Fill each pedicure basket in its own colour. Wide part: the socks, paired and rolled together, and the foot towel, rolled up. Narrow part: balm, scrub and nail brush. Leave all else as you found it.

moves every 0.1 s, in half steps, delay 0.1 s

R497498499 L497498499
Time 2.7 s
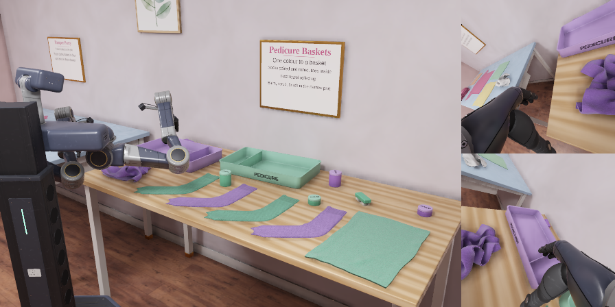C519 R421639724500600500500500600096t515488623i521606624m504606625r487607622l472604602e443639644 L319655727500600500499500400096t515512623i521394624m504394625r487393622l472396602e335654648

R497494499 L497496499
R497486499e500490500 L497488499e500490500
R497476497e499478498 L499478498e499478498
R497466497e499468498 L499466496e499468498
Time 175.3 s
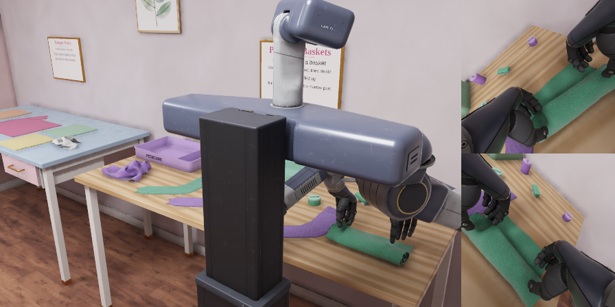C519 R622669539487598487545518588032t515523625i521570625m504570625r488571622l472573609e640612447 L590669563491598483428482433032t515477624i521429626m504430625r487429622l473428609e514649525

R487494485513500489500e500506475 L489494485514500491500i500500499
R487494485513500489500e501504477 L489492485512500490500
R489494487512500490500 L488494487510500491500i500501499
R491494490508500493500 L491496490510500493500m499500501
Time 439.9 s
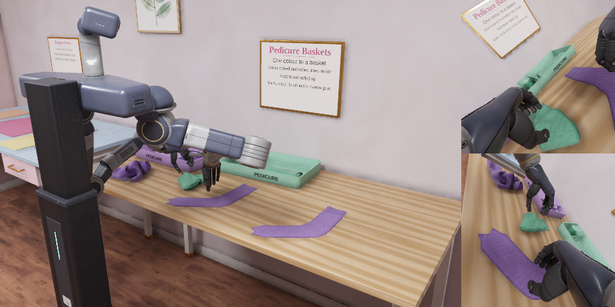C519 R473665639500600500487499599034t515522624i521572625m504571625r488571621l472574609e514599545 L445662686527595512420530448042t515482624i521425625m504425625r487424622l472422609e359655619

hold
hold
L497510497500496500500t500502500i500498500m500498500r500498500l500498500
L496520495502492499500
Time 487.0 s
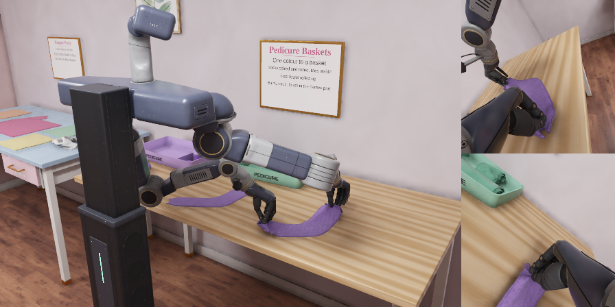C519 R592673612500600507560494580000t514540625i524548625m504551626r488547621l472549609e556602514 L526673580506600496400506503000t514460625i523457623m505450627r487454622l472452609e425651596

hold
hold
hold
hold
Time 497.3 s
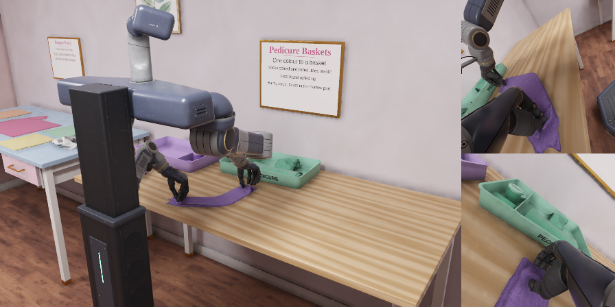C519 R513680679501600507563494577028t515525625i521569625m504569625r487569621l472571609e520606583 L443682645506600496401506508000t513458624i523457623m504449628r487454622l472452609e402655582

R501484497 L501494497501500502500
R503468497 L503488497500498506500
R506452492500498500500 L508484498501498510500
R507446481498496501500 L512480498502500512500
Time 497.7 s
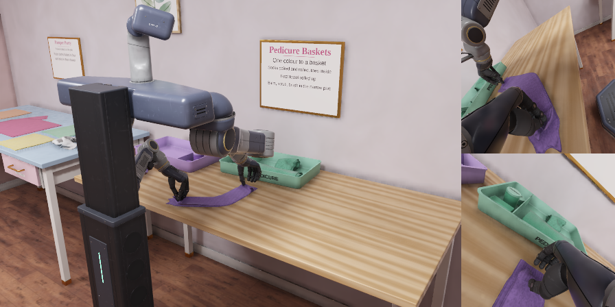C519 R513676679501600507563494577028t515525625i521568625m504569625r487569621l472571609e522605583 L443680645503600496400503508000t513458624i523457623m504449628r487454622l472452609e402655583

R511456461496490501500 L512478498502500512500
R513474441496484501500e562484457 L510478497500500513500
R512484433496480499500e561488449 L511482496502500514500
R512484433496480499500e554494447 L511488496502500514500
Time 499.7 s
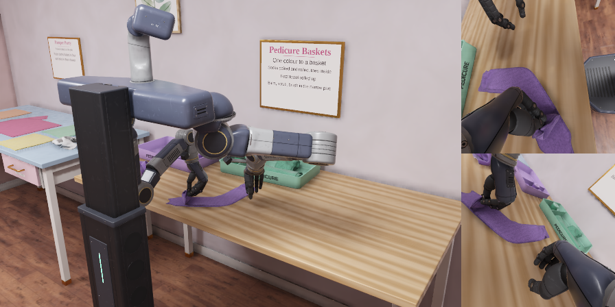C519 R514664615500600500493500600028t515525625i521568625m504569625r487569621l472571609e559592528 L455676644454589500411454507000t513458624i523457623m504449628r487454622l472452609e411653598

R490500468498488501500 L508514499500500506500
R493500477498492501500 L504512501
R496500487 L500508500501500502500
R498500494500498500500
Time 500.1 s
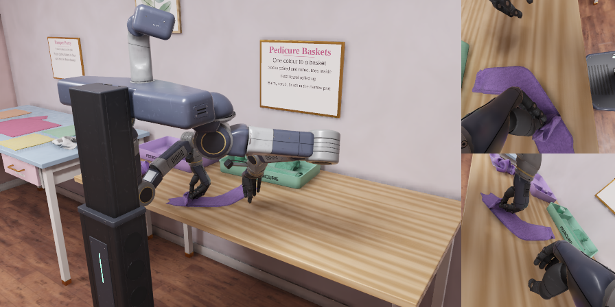C519 R512665609500600500484500599028t515525625i521568625m504569625r487569621l472571609e559589522 L457679644450587500413450507000t513458624i523457623m504449628r487454622l472452609e412653600

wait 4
R498500501
hold
hold
hold
L502500499499500498500
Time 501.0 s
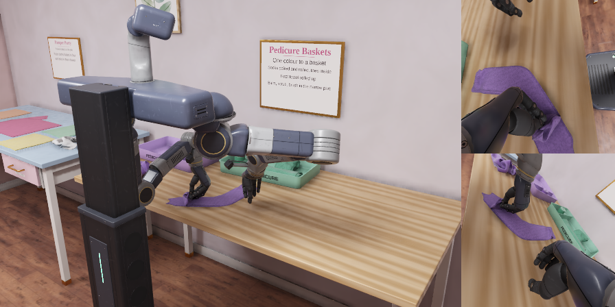C519 R512665609500600500484500599028t515525625i521568625m504569625r487569621l472571609e560589522 L457679644450587500414450507000t513458624i523457623m504449628r487454622l472452609e412653599

L506500500499500496500
L510500499501500496500
L510500499501500496500
hold
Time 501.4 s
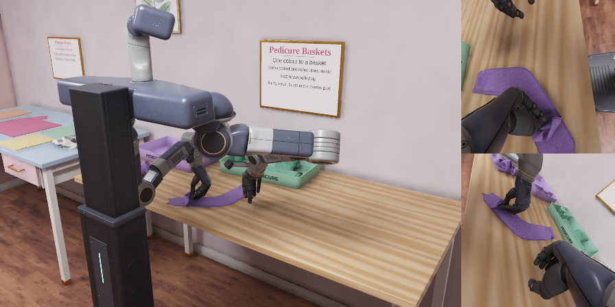C519 R512665609500600500484500599028t515525625i521568625m504569625r487569621l472571609e560589522 L458680644452588500413452507000t513458624i523457623m504449628r487454622l472452609e412653599

L499498498499500498500
hold
hold
L502500499501500496500m501511494r500499500l500499500
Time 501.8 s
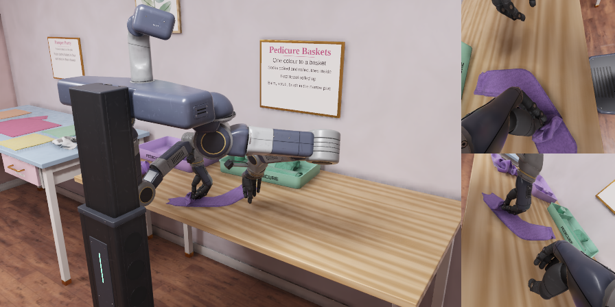C519 R512665609500600500484500599028t515525625i521568625m504569625r487569621l472571609e560589522 L459680644453588500412453507000t513458624i523457623m504449628r487454622l472452609e412653599

L504500499500502494500t504485493i497503498m501506495r500496500l499496500
L502500499t503499498i499492501m500497497r500490500l499491500
L500500500499500498500t502509500i499488501m500489499r500487500l499484501
Lt503511501i501485501m500489499r501491499l500488500
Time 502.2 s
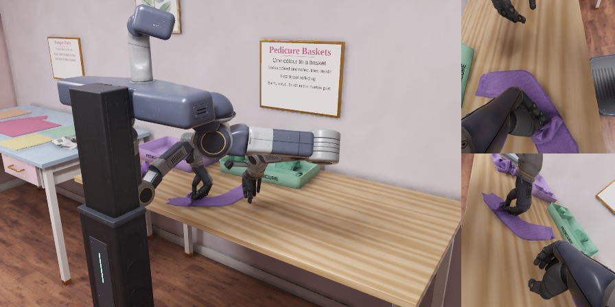C519 R512665609500600500484500599028t515525625i521568625m504569625r487569621l472571609e560589522 L460680644455590500411456508000t513458623i521454624m504447627r487450622l472448609e412653599

Lt503511501i500488501m500492499r500493500l501494499
L499498498t501505501i499492501m500498499r500496500l501498499
Lt500501500
hold
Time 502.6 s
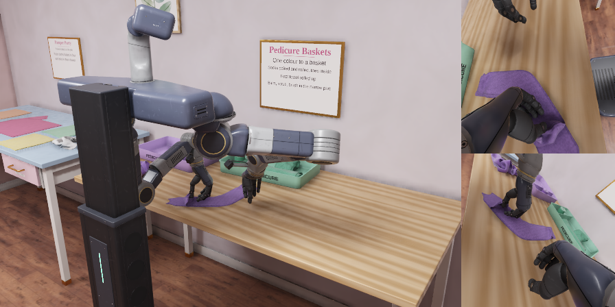C519 R512665609500600500484500599028t515525625i521568625m504569625r487569621l472571609e560589522 L460680644456590500411456507016t516469624i522439625m504437625r487439622l472437609e412653599

hold
L500500500501500496500t500506500i500494500m500494500r500493500l500493500
L502500499499500492500
L502498499500500487500
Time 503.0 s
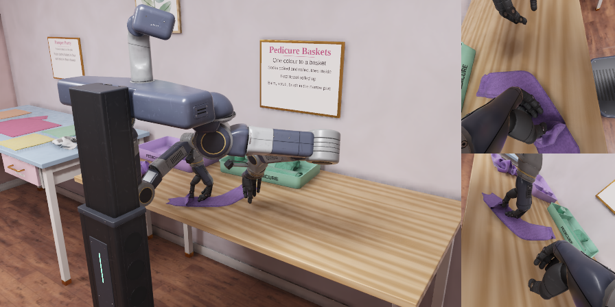C519 R512665609500600500484500599028t515525625i521568625m504569625r487569621l472571609e560589522 L460680644458591500410458507021t515471624i521435625m504435625r487435622l472433609e412653599

L504498499499500484500
L506500498498500482500
L504498501498500482500
L504498501498500482500
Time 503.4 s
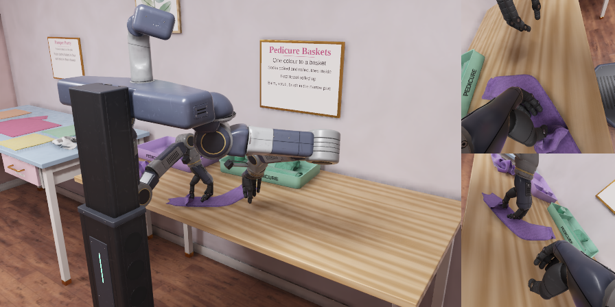C519 R512665609500600500484500599028t515525625i521568625m504569625r487569621l472571609e560589522 L462680644469595499405469508027t515474624i521432625m504432625r487431622l472429609e410654597

L506500500498500482500
L508498499498500482500
L510492499498500482500
L510484499499498484500
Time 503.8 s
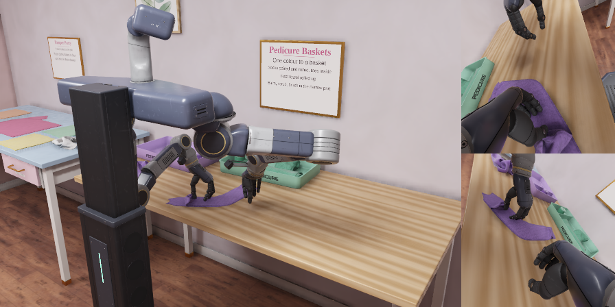C519 R512665609500600500484500599028t515525625i521568625m504569625r487569621l472571609e560589522 L465680644482598498402482508028t515474624i521432625m504432625r487431622l472429609e408654594

L506476500499498484500
L494466500499500484500
L479460498499500484500
L465468501500500485500
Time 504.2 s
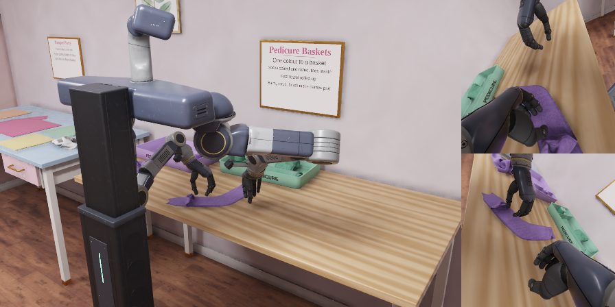C519 R512665609500600500484500599028t515525625i521568625m504569625r487569621l472571609e560589522 L466674644495600497400495508028t515474624i521432625m504432625r487431622l472429609e407654593

L454482502499500490500
L448496502498500494500
L448504502499500496500
L448508502499502496500
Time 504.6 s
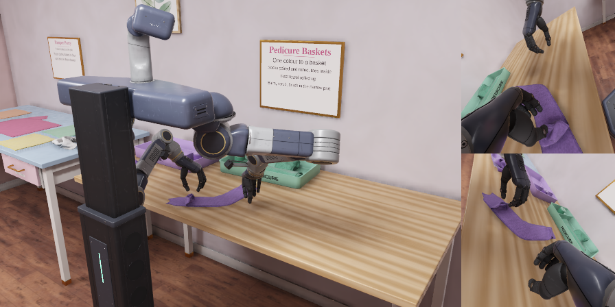C519 R512665609500600500484500599028t515525625i521568625m504569625r487569621l472571609e560589522 L456671645502600497400502507028t515474624i521432625m504432625r487431622l472429609e405655590

L447508504499500496500
L447508504499500496500
L449508504501500496500
L454508502
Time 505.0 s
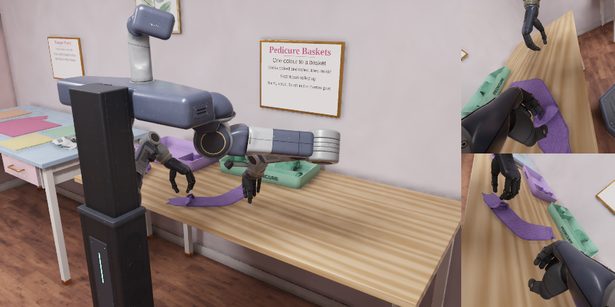C519 R512665609500600500484500599028t515525625i521568625m504569625r487569621l472571609e560589522 L445672646505600496400506508028t515474624i521432625m504432625r487431622l472429609e403655587

L460506500499500498500
L469504501
L479504500
L489502499
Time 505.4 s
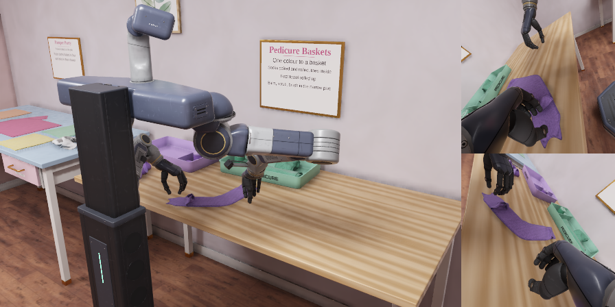C519 R512665609500600500484500599028t515525625i521568625m504569625r487569621l472571609e559589522 L437674646507600496401507508028t515474624i521432625m504432625r487431622l472429609e403655585

L496500499
hold
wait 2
L502514499
L502530499
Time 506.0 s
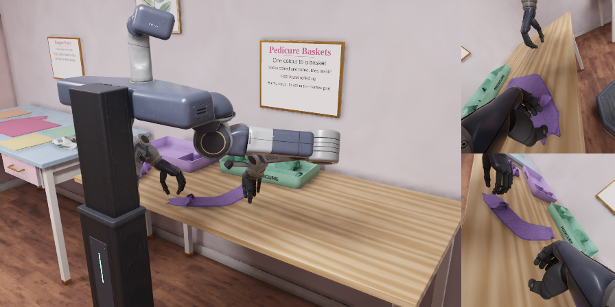C519 R512665609500600500484500599028t515525625i521568625m504569625r487569621l472571609e559589522 L437674646507600496401507508028t515474624i521432625m504432625r487431622l472429609e403655585

L501536497
L501532497
L502520499501500502500
hold
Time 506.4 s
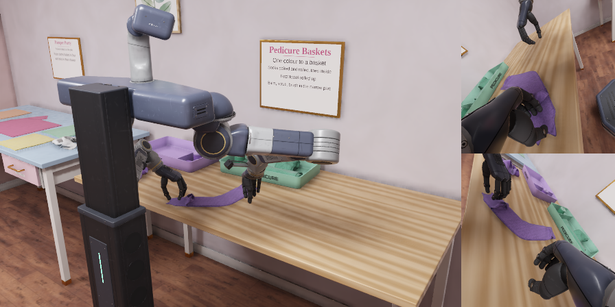C519 R512665609500600500484500599028t515525625i521568625m504569625r487569621l472571609e559589522 L437681646507600496401507508028t515474624i521432625m504432625r487431622l472429609e402655582

hold
hold
L497500499
L497502499
L497506499
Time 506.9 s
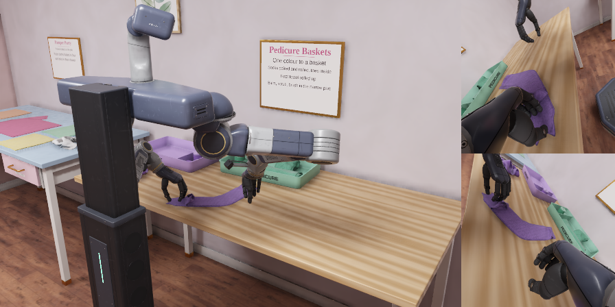C519 R512665609500600500484500599028t515525625i521568625m504569625r487569621l472571609e559589522 L438682646506600496400506508028t515474624i521432625m504432625r487431622l472429609e402655582

L499506498
L499506498
L499506498
hold
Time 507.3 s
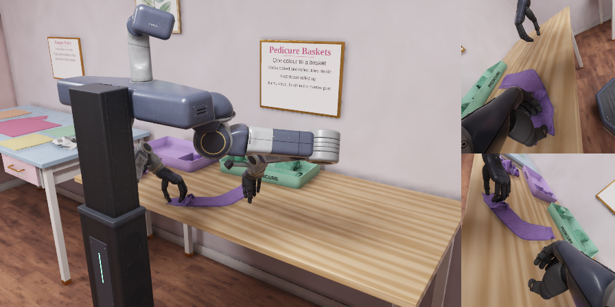C519 R512665609500600500484500599028t515525625i521568625m504569625r487569621l472571609e560589522 L438683646506600496400506508028t515475624i521432625m504432625r487431622l472429609e402655582

R498500501 L499506498
Lt500500501
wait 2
Lt500495500i500505500m500505500r500505500l500505500
L501508497t500494500
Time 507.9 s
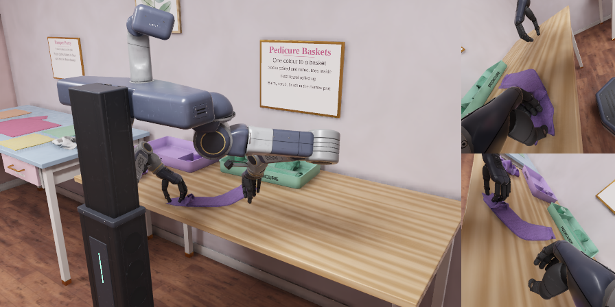C519 R512665609500600500484500599028t515525625i521568625m504569625r487569621l472571609e559589522 L438683646505600497400506508028t515474625i521432625m504432625r487431622l472429609e402655582

L506506498i500505500m500505500r500505500l500505500
L506506498t500494500i500505500m500505500r500505500l500505500
L506506498499502496500t500495500i500505500m500505500r500505500l500505500
L505506496t500495500i500505500m500505500r500505500l500505500
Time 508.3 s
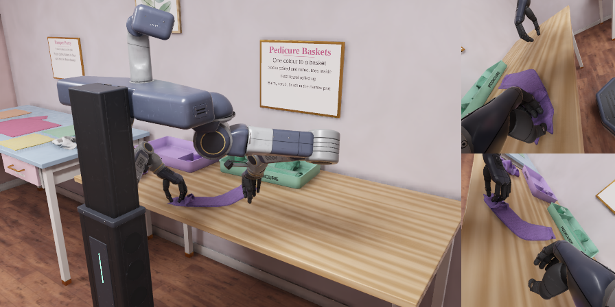C519 R512665609500600500484500599028t515525625i521568625m504569625r487569621l472571609e559589522 L438683646505600497400505508017t515470625i521438625m504438625r487437622l472435609e402655582

L505506496497500499500t500494500i500505500m500505500r500506500l500505500
L505506496t500494500i500505500m500505500r500506500l500505500
L506506498t501494500i500506500m500505500r500506500l500505500
L508506498t501494500i500506500m500505500r500506500l501505500
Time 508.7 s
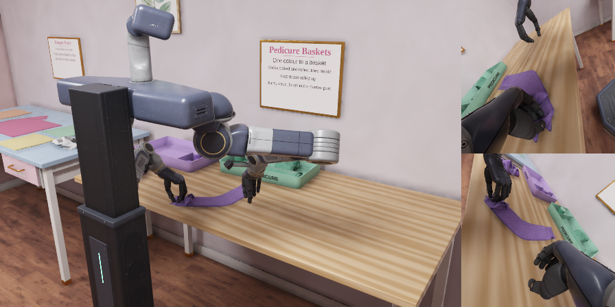C519 R512665609500600500484500599028t515525625i521568625m504569625r487569621l472571609e559589522 L440683646506600496401506508005t514463625i521444626m504444625r487444622l472441609e402655582

Lt501494500i500506499m500505500r500506500l501505500
L501508497t501496499i500507498m500505500r500506500l500505500
Lt501497499m500506500l500505500
L499508498t502487495i499507497m501503498
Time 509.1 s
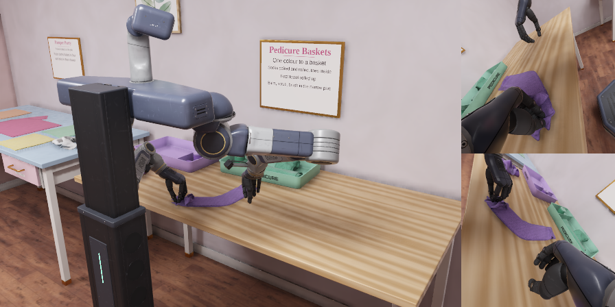C519 R512665609500600500484500599028t515525625i521568625m504569625r487569621l472571609e559589522 L441683646506600496401507508000t514462626i521448626m504448626r487451622l473447609e402655582

Lt503478492i499511496m501504497
Lt504471488i498514494m501505496
hold
hold
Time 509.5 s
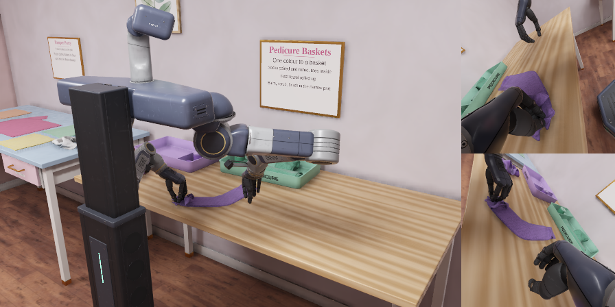C519 R512665609500600500484500599028t515525625i521568625m504569625r487569621l472571609e559589522 L441683646506600496401507508000t514460625i520449626m504449625r487453622l472451609e402655582

Lt504474489
hold
L500498500500500500500
L501496497501500502500
L503490497499500504500
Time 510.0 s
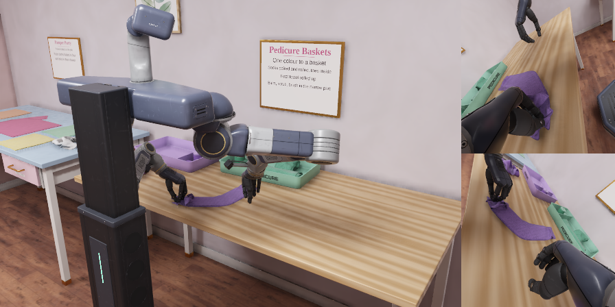C519 R512665609500600500484500599028t515525625i521568625m504569625r487569621l472571609e559589522 L441683646506600496401507508000t514460625i517449626m504449625r487453622l472451609e402655582

L505480496501500508500
L510472497501500510500
L514474498501500510500
L514480498502500512500
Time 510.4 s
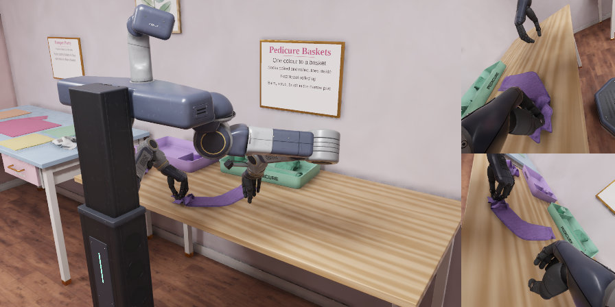C519 R512665609500600500484500599028t515525625i521568625m504569625r487569621l472571609e560589522 L442679646501600496400501508000t515458624i517449625m504448626r487453622l472451609e402655584

L514484498502500512500
L516484497501500510500
L516486497501500510500
L514486498501500510500
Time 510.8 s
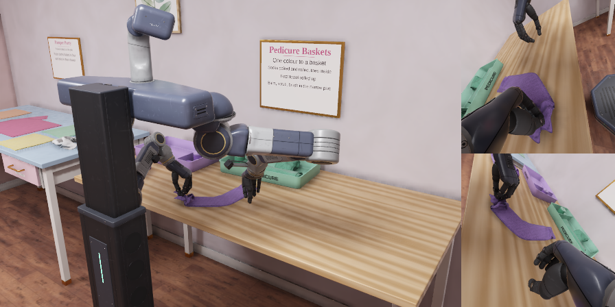C519 R512665609500600500484500599028t515525625i521568625m504569625r487569621l472571609e560589522 L445675645492600497401492508000t515458624i517449626m504448626r487453622l472451609e403655587

L512488498501500510500
L510490499501500508500
L508492498500502506500
L506494498
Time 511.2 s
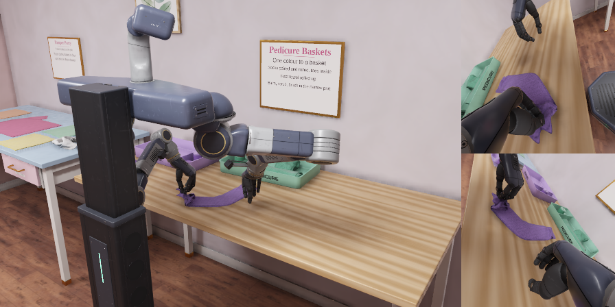C519 R512665609500600500484500599028t515525625i521568625m504569625r487569621l472571609e560589522 L448673645485599498401485508000t515458624i517449626m504448626r487453622l472451609e405655591

L502496499501500502500
hold
hold
hold
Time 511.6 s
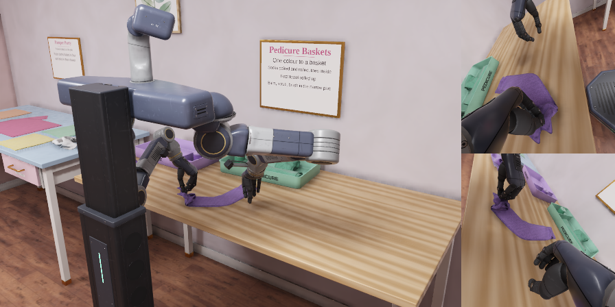C519 R512665609500600500484500599028t515525625i521568625m504569625r487569621l472571609e559589522 L449672645482598498402483508000t515458624i517449626m504448626r487453622l472451609e406655592

L499500498
L503500497501500502500
L508500498500500506500
L512498498501500508500
L516498499501500510500
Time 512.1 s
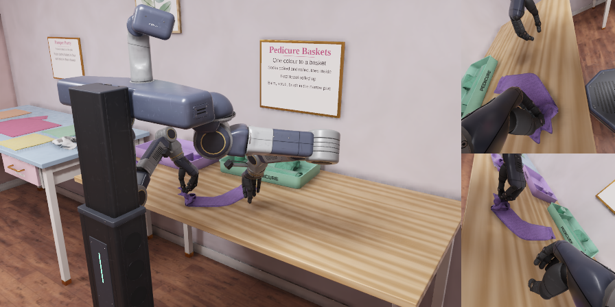C519 R512665609500600500484500599028t515525625i521568625m504569625r487569621l472571609e559589522 L450672645479598498402480508000t515458624i517449626m504448626r487453622l472451609e406655593

L518498498502500512500
L520498498502500512500
L520500496501500510500
L520502496501500510500
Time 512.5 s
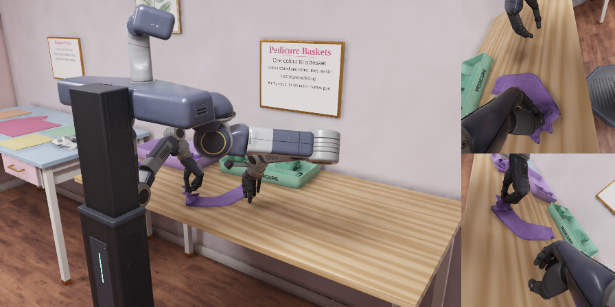C519 R512665609500600500484500599028t515525625i521568625m504569625r487569621l472571609e559589522 L454672645471596499405471508000t515458624i517449626m504448626r487453622l472451609e409654596

L520504498502500512500
L522506497502500512500
L522508497501500510500
L524510497501500510500
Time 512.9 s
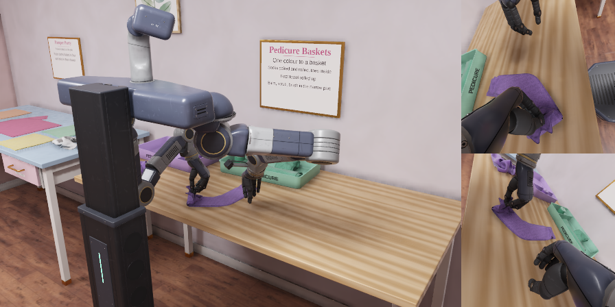C519 R512665609500600500484500599028t515525625i521568625m504569625r487569621l472571609e560589522 L459673645462593499408463507000t515458624i517449626m504448626r487453622l472451609e412653599

L524514497501500510500
L524518497501500508500
L522518497502500506500
L516516497
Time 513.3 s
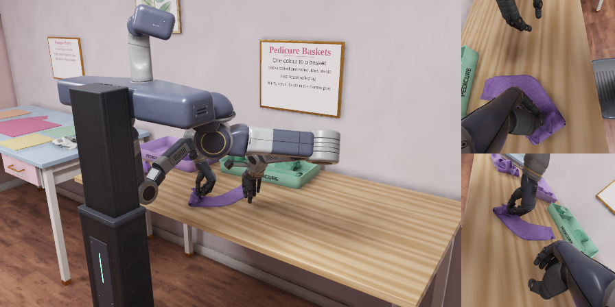C519 R512665609500600500484500599028t515525625i521568625m504569625r487569621l472571609e559589522 L464677644456590500411456507000t515458624i517449626m504448626r487453622l472451609e415652602

L511512496501500502500
L508510498
hold
hold
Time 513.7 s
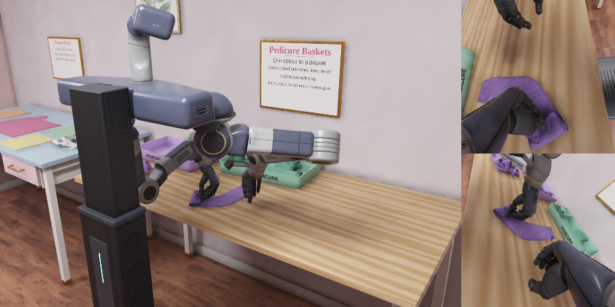C519 R512665609500600500484500599028t515525625i521568625m504569625r487569621l472571609e559589522 L467679644454589500411454507000t515458624i517449626m504448626r487453622l472451609e416652602

hold
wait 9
L499500503498500494500
L497500505498498488500t502484493i503510496m500503497r500496500l499497500
L497498503t501499498i503500499m500495499r500493499l499490501
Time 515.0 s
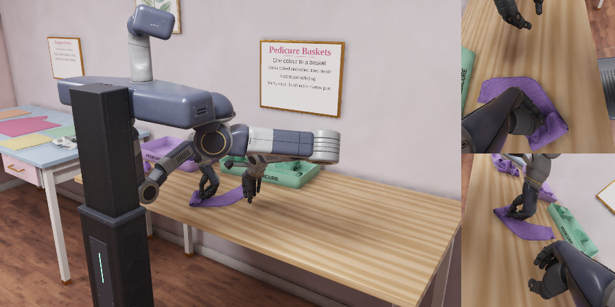C519 R512665609500600500484500599028t515525625i521568625m504569625r487569621l472571609e559589522 L467679644456590500411456507000t515458624i517449626m504448626r487453622l472451609e415652602

Lt500509500i503492500m500491500r500488500l499487501
Lt500512500i501489500m500490500r501491500l500490500
Li501491500m500493501r500491500
Lt500505500i501496500m500497500r500495500l501497499
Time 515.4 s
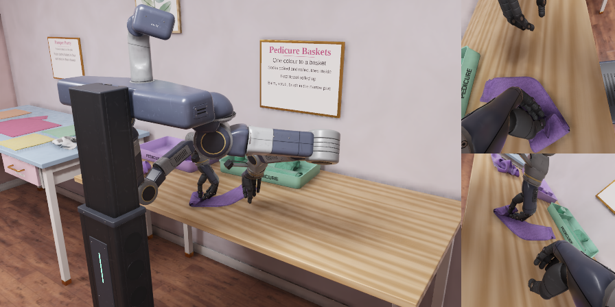C519 R512665609500600500484500599028t515525625i521568625m504569625r487569621l472571609e559589522 L467679644459591499409459507007t515464624i520442625m504441625r487443622l471439610e415652601

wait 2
Ll500499500
hold
Lt500505500i500495500m500495500r500495500l500494500
L500500500501500496500t500509500i500490500m500491500r500490500l500490500
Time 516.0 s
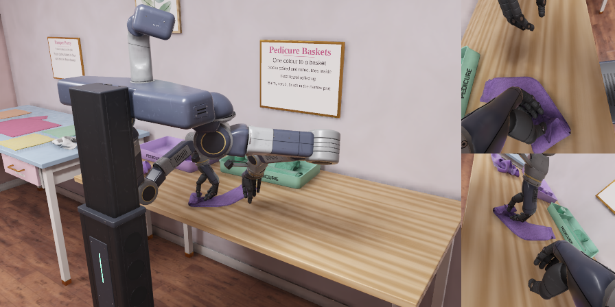C519 R512665609500600500484500599028t515525625i521568625m504569625r487569621l472571609e559589522 L467679644459591499409459507016t515469624i521438625m504438625r487438622l472436609e415652601

L502500499499500492500
L504500499498502488500
L508500499500502485500
L509500501499500484500
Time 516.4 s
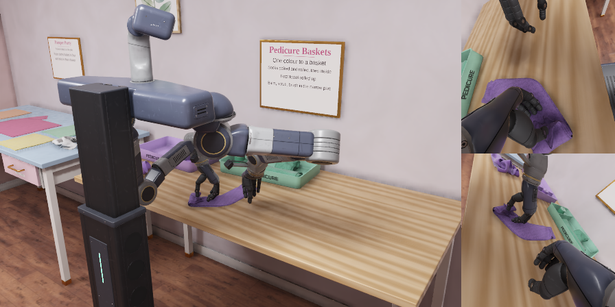C519 R512665609500600500484500599028t515525625i521568625m504569625r487569621l472571609e559589522 L468679644464593499407464507033t515477624i521429625m504429625r487428622l472426609e414653600

L509500501499500484500
L508500499499500484500
L510498499499500484500
L515498500499500484500
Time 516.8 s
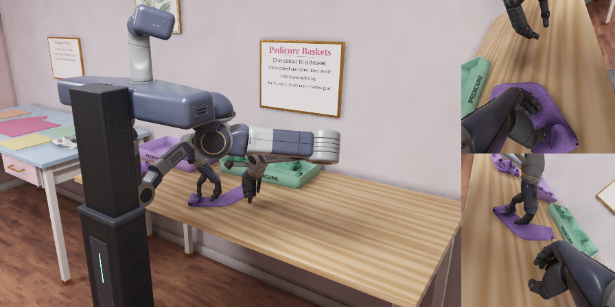C519 R512665609500600500484500599028t515525625i521568625m504569625r487569621l472571609e559589522 L471680645476597498403476508034t515478624i521428625m504429625r487428622l472426609e412653598

L518496498499500484500
L518488498499500484500
L512478498499500484500
L497468497499500484500
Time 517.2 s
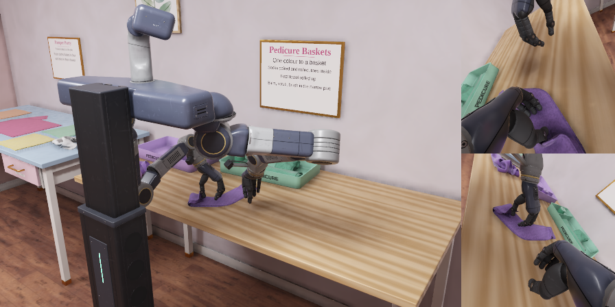C519 R512665609500600500484500599028t515525625i521568625m504569625r487569621l472571609e559589522 L475679645488599498401488508034t515478624i521428625m504429625r487428622l472426609e411654597

L482462497500500485500
L474464498498500486500
L470472499498500486500
L466486500499500484500
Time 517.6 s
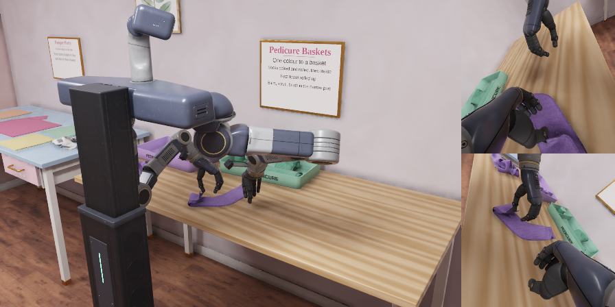C519 R512665609500600500484500599028t515525625i521568625m504569625r487569621l472571609e559589522 L473671644499600497400499508034t515478624i521428625m504429625r487428622l472426609e409654595

L465496501499500484500
L465500501497500484500
L465500501497500484500
L463500501499500484500
